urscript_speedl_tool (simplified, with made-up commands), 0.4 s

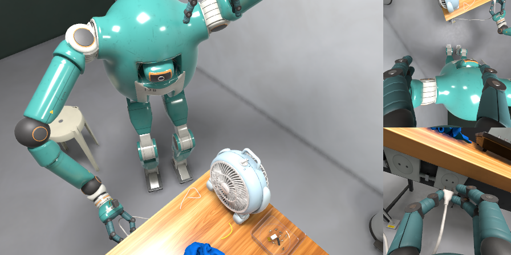R -217 1002 329, 65 32 -69, -59 -35 -72, 17, tips 0 -14 147, 12 25 147, -12 14 145. L 58 394 739, 0 100 0, -95 0 -31, 126, tips 0 75 145, 12 -74 147, -12 -74 147. Camera 1624, 0 77 64, 100 0 0

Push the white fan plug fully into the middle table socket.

right: speedl(in_tool([0.007, 0.004, 0.019, 0.01, -0.01, 0.02]), a=5)
right: rq_move(252)
right: set_thumb([0.000, 0.000, 0.000])
right: set_index([0.000, 0.000, 0.000])
right: set_middle([0.000, 0.000, 0.000])
left: speedl(in_tool([0.000, 0.000, 0.000, 0.00, 0.00, 0.00]), a=5)
left: rq_move(0)
left: set_thumb([0.000, 0.000, 0.000])
left: set_index([0.000, 0.000, 0.000])
left: set_middle([0.000, 0.000, 0.000])
